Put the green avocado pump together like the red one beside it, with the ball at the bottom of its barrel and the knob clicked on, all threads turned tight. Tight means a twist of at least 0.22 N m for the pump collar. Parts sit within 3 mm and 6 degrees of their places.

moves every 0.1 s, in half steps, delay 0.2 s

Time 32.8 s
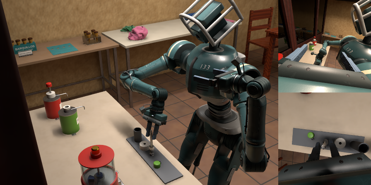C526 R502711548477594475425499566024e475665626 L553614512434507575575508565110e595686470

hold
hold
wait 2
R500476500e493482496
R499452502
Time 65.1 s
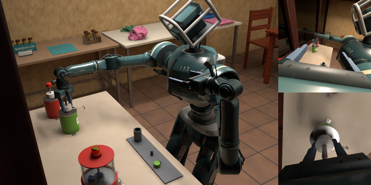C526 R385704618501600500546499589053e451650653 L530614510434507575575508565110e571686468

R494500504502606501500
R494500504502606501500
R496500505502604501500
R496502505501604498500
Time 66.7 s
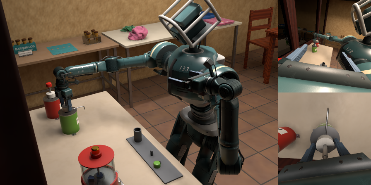C526 R384704618500600501572501431063e451652652 L530614510434507575575508565110e571686468

R500500500500440500500
R500498500500416500500
R500500500500402500500
R500500500500396500500
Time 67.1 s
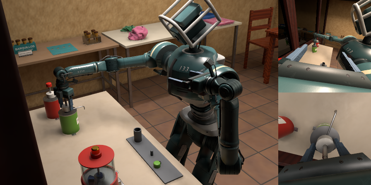C526 R384704618500600501591500458063e451652652 L530614510434507575575508565110e571686468

R500500500500396500500
R500498500500394500500
R499500502500396500500
R500500500500396500500
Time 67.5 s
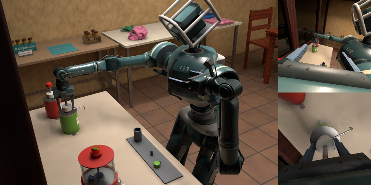C526 R384704618500600501594500535063e451651652 L530614510434507575575508565110e571686468

R500500500500394500500
R500500500500396500500
R500500500500396500500
R500500500500396500500
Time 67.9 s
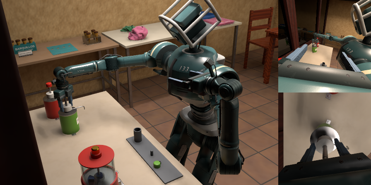C526 R384704618500600501540499592063e451650652 L530614510434507575575508565110e571686468

R500500500500396500500
R500500500500396500500
R500500500500394500500
R500500500500396500500
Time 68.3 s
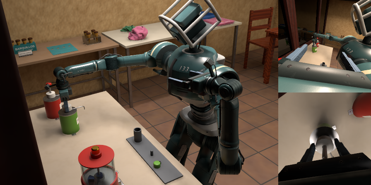C526 R384704618500600501462499592063e451649653 L530614510434507575575508565110e571686468

R500500500500396500500
R500500500500394500500
R500500500498396499500
R498500499500396500500
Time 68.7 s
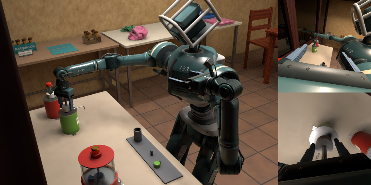C526 R384704618500600501407499536063e451649653 L530614510434507575575508565110e571686468

R498500499500394500500
R500498500500396500500
R500498500500398500500
R500500500500408500500
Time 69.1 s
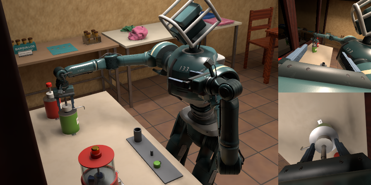C526 R384704618500600501409500458063e451648653 L530614510434507575575508565110e571686468

R500502500500426500500
R500500500500458500500
hold
hold
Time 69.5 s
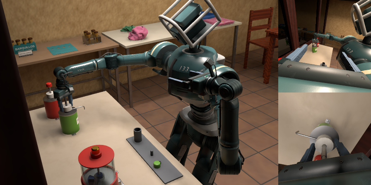C526 R384704619500600501451500413063e451648653 L530614510434507575575508565110e571686468

R500502500500500500485
hold
hold
hold
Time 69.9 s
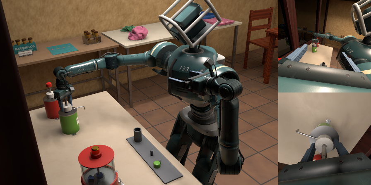C526 R384704618500600501453500412056e451648653 L530614510434507575575508565110e571686468

R501500498500506500500
R501500498500532500495
R501500498500560500500
R501500498500584500500
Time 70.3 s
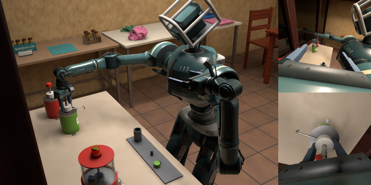C526 R384704619500600501449501414053e451648653 L530614510434507575575508565110e571686468

R501500498500598500500
R499500497500604500500
R499500497500606500500
R499500497500606500500
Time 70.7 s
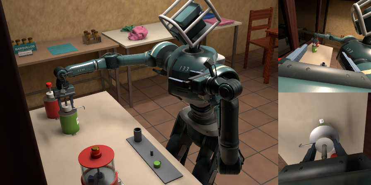C526 R384704619500600501407500464053e451648653 L530614510434507575575508565110e571686468

R497500497500604500500
R497500497500604500500
R495500496500606500500
R494500498500606500500
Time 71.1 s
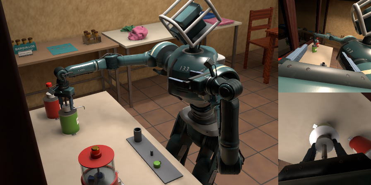C526 R385704619500600501409499541053e451649653 L530614510434507575575508565110e571686468

R494500498499606502500
R494500498499606502500
R494500500499604502500
R494500500499606502500
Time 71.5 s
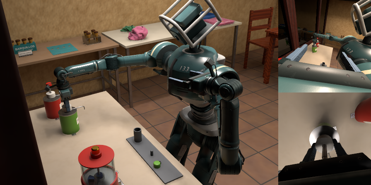C526 R385704619501600501467499594053e451650653 L530614510434507575575508565110e571686468

R494500500499606502500
R493500502499606502500
R493500502501606503500
R492500504501606503500
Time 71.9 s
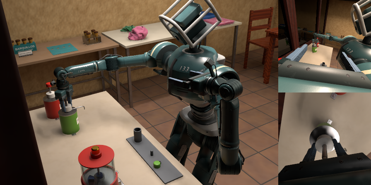C526 R385704618501600501545499589053e451651653 L530614510434507575575508565110e571686468

R494500504502606501500
R494500504502606501500
R496500505502606501500
R496500505502606501500
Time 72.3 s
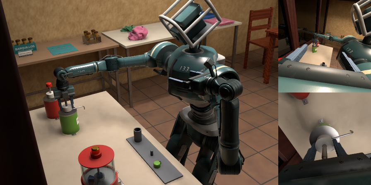C526 R385704618500600500595500530053e451651652 L530614510434507575575508565110e571686468

R496500505502604501500
R498500506502592501500
R498500506502576501500e499496502
R499500504503544499500
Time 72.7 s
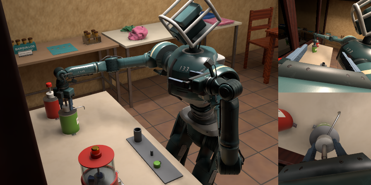C526 R384705618500600500589500454053e451652652 L530614510434507575575508565110e571686468

hold
R501500504500502500500
hold
hold
